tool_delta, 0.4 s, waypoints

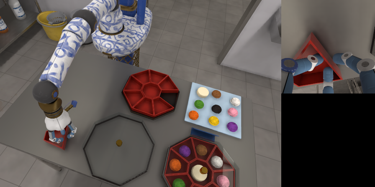R -270 727 264, 1 98 -21, 52 -19 -83, 19, tips 0 -18 146, 15 9 146, -15 9 147. Base. Camera 757, 6 83 56, 100 -7 0

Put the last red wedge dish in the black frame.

R500500502500500500483t500508496i489493495m511493495 B500500500
